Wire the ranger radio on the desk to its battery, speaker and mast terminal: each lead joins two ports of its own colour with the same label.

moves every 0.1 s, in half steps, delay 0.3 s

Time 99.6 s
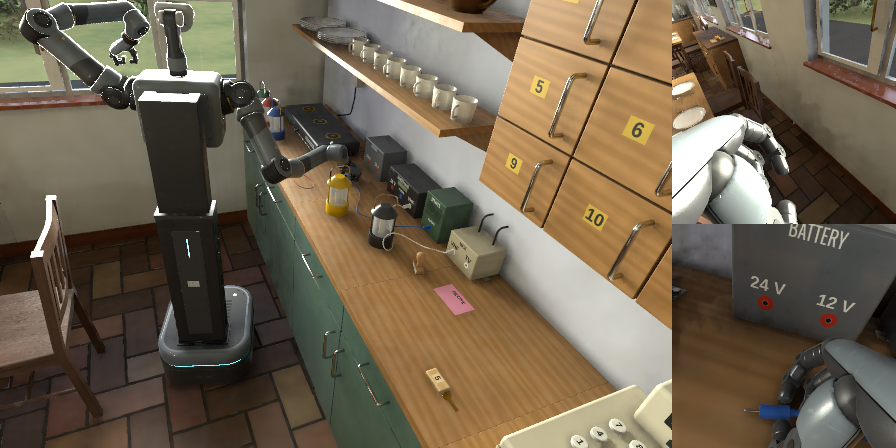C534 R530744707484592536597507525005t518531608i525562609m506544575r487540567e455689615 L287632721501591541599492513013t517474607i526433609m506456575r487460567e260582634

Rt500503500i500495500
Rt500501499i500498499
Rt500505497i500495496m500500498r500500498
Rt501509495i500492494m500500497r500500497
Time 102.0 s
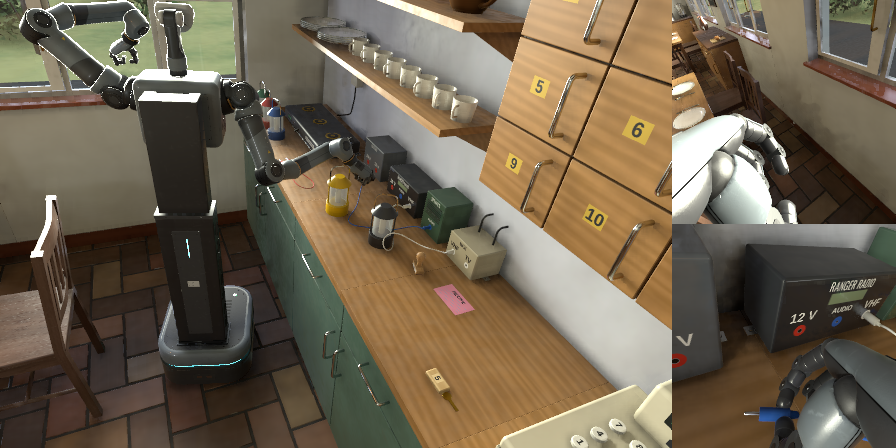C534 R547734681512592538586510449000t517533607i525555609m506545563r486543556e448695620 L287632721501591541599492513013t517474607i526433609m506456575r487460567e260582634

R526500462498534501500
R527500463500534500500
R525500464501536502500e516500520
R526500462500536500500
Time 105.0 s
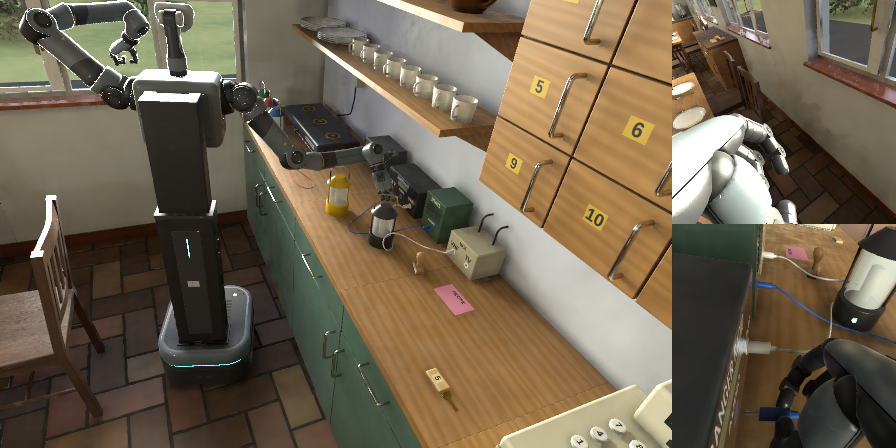C534 R573735650540591513501513401000t517533607i525555609m506545563r486543556e467690644 L287632721501591541599492513013t517474607i526433609m506456575r487460567e260582634

R509500505
R508500504
R507498502
hold
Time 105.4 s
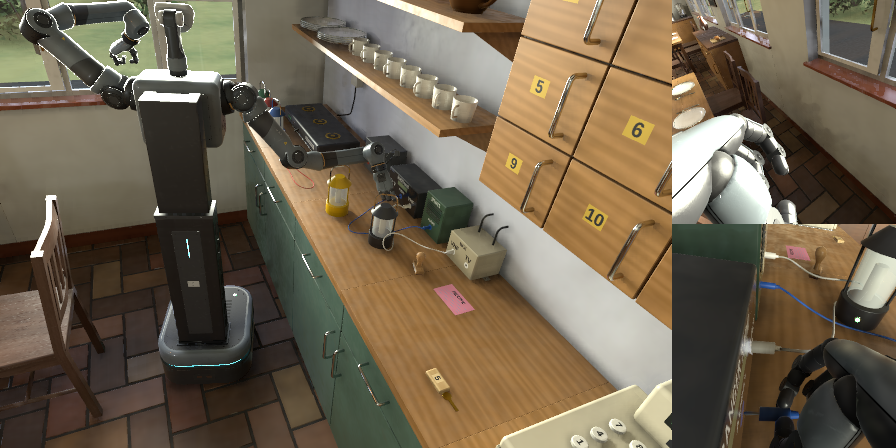C534 R575736651541590513501513401000t517533607i525555609m506545563r486543556e469689645 L287632721501591541599492513013t517474607i526433609m506456575r487460567e260582634

hold
Rt502506497i500494497
Rt502507497i499493496
Rt502510495i499491494r500500501
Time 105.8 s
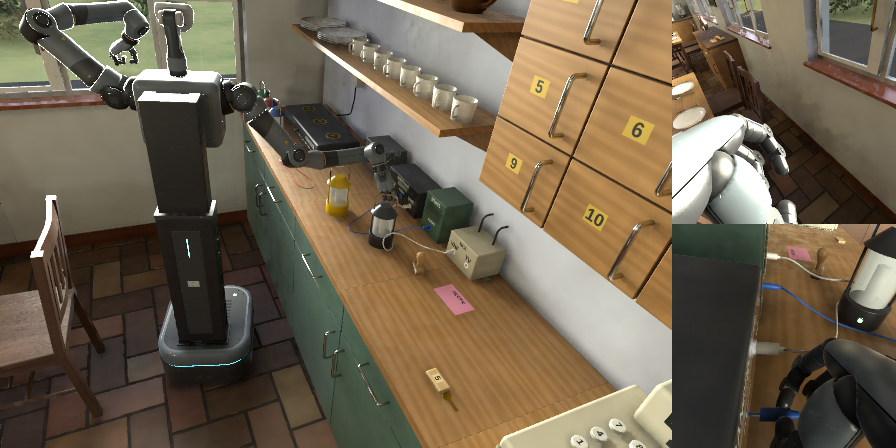C534 R576735651541590513501513401000t517533607i525555609m506545563r486543556e469689646 L287632721501591541599492513013t517474607i526433609m506456575r487460567e260582634

R503500503t504517491i499485490m500500501
Rt505522487i499481486
R507500505t505520489i499483488
R511500507t506521488i499481486m500500499
R512498508r500500499
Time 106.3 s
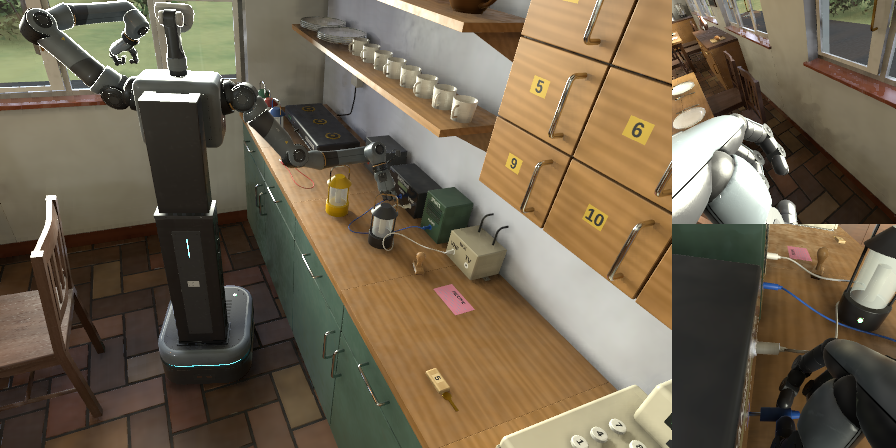C534 R576735652541590513501513401000t516534607i525554608m506545564r486543557e469689646 L287632721501591541599492513013t517474607i526433609m506456575r487460567e260582634

R513498510
R516498513500498500500
R516500513
R517500515
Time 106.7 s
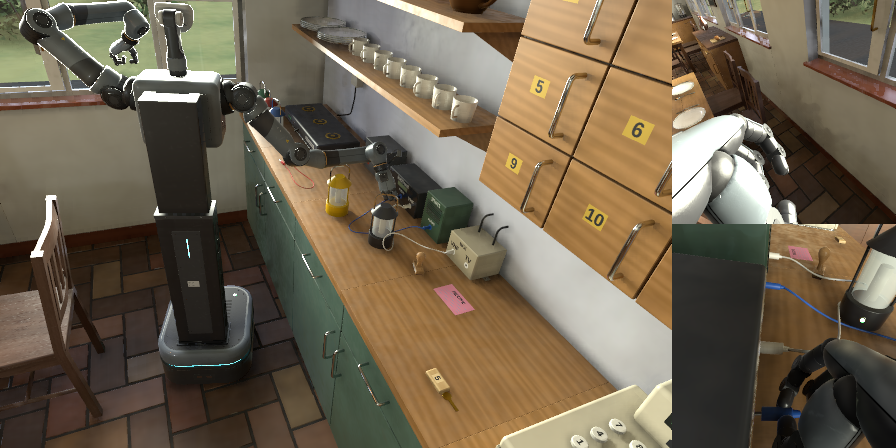C534 R577736652541590512501513401000t516535607i525555608m506545563r486543557e471687648 L287632721501591541599492513013t517474607i526433609m506456575r487460567e260582634

R517500515
R517498515
R520498515 L504500502
R520500515t506519489
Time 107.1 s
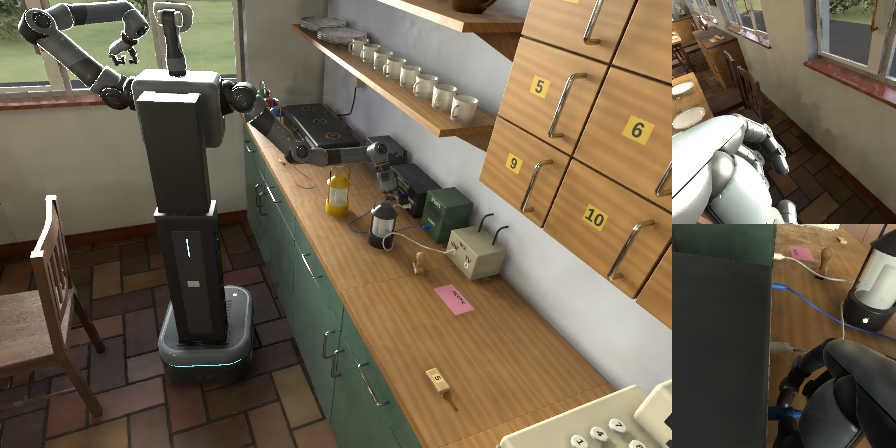C534 R579736653540591512501513401000t515536606i525555608m506545563r486543556e472686649 L287632721502591541599492513013t517474607i526433609m506456575r487460567e260582635

R518500516
hold
hold
R505500506
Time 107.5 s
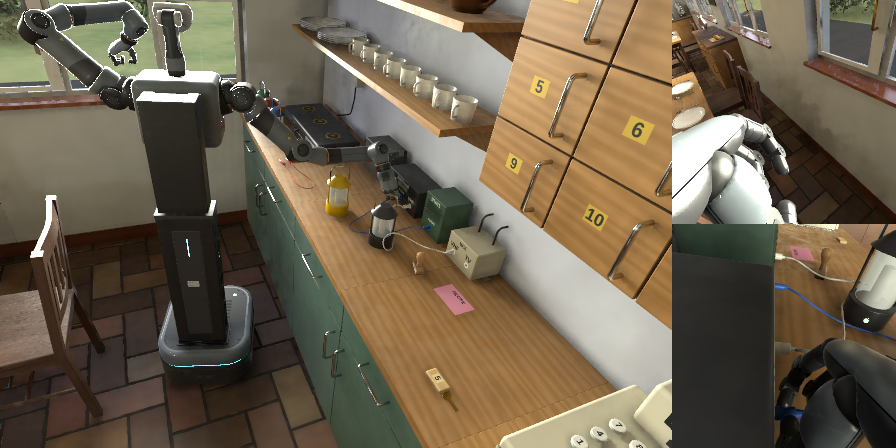C534 R579736653540591512500513401000t514536606i525555608m506545563r486543556e473685650 L286633721502591541599492513013t517474607i526433609m506456575r487460567e259583634

R496502498e491508479
R496502498
R496502498
L498500501
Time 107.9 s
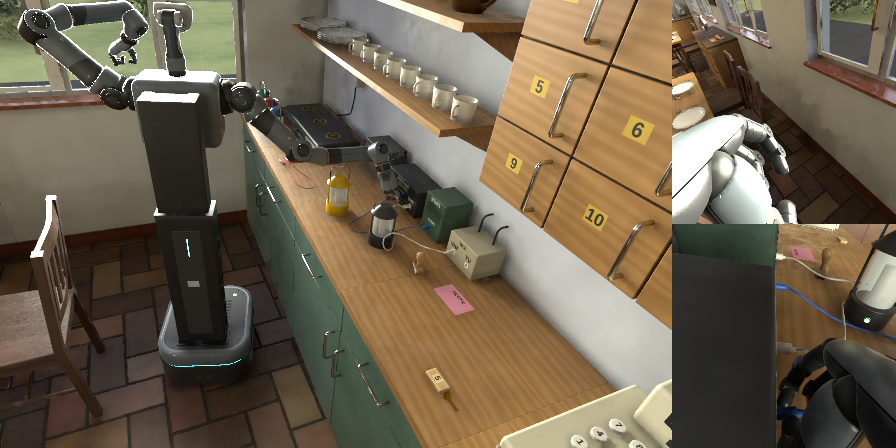C534 R579735653541590513501514401000t513537606i525555609m506545563r486543556e473686649 L286632721502591541599492513013t517474607i526433609m506456575r487460567e259583634

hold
R497502500t505515492i499484489 L500500503
R497500500t502505498i500494497
Rt500499500i500501500
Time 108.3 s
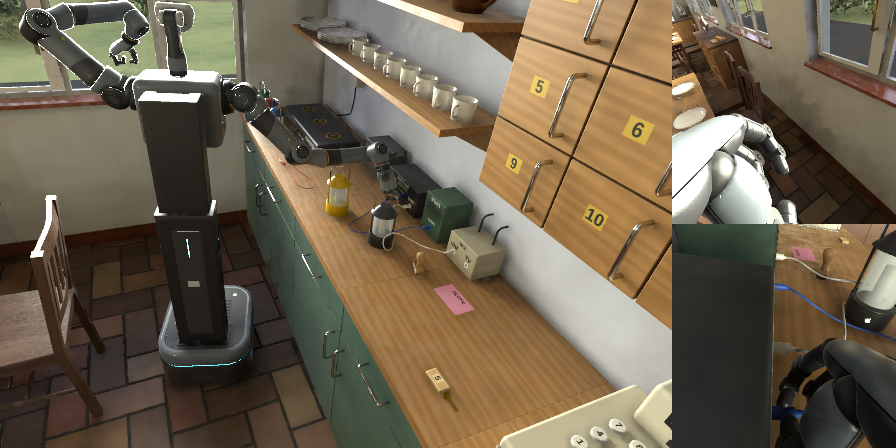C534 R579735653541590513502513401000t514536606i525555609m506545563r486543556e472686648 L287632721501591541599493514013t517474607i526433609m506456575r487460567e260582634

R497498500t500499500
R499498498t500498500i500502500
R496490498t500498499i500502499
R488480494t501495500i501507500m500500502r500499502
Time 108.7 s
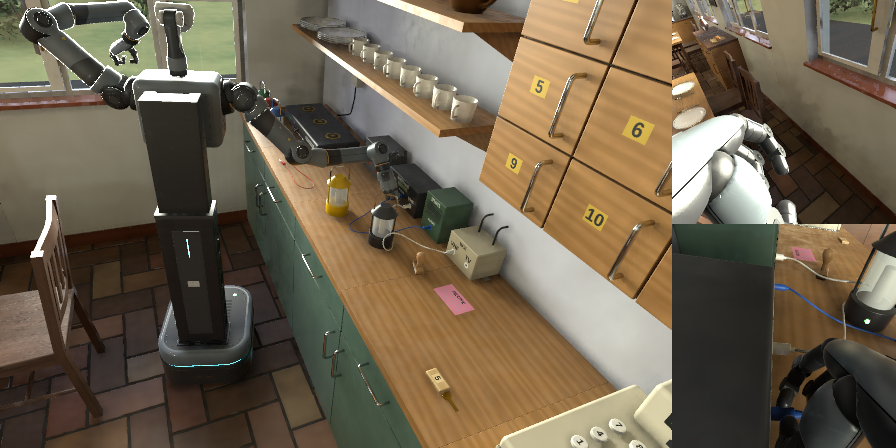C534 R579735653541590513502513401000t514535607i525555609m506545563r486543556e472686647 L287632721501591541599492513013t517474607i526433609m506456575r487460567e260582634

R467468488t502492500i501510500m500499506r500499505 L499500498
R448460480t503494501m500500506r500498508
R435458473i500504500m500500506r500498507
R433462471m500500506r500499505
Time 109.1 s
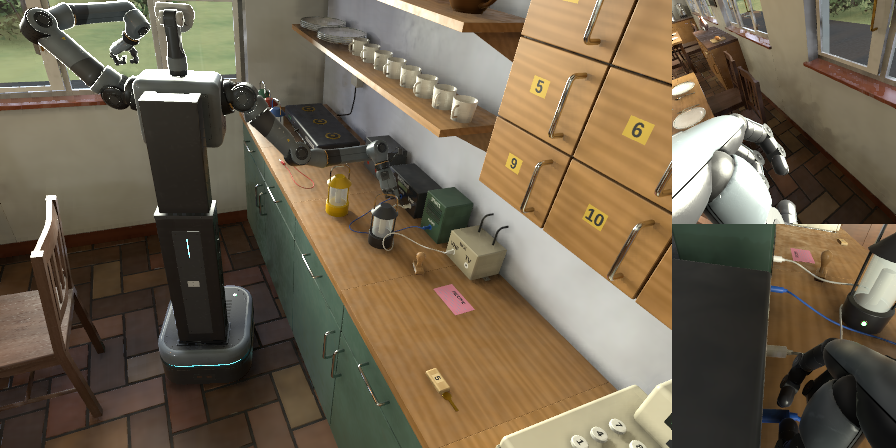C534 R577732652541590513502513401005t514531606i525561609m506545564r487542557e469689644 L287632722501591541599493513013t517474607i526433609m506456575r487460567e260582634

R444472475r500500503
R461482483m500499504
R481492492
R496498498
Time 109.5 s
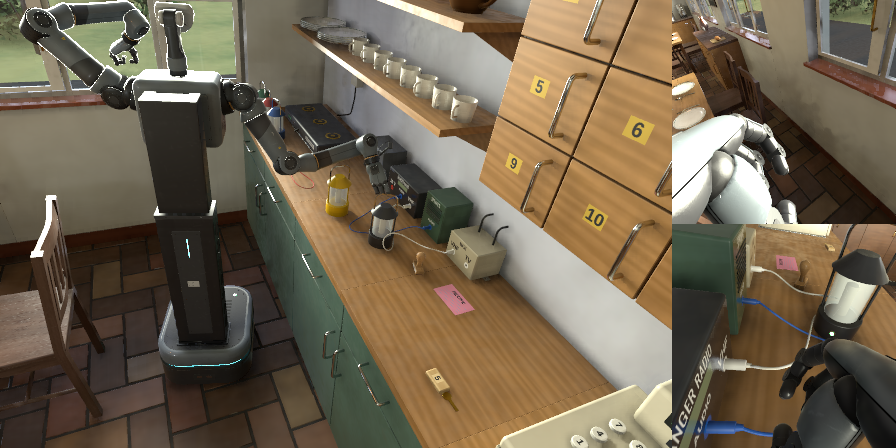C534 R563724646541590513502514401012t517527607i526567609m506544572r487540565e458695636 L287632721501591541599493513013t517474607i526433609m506456575r487460567e260582634

hold
hold
R482498522497492500500e491504492
R465496546497482500500
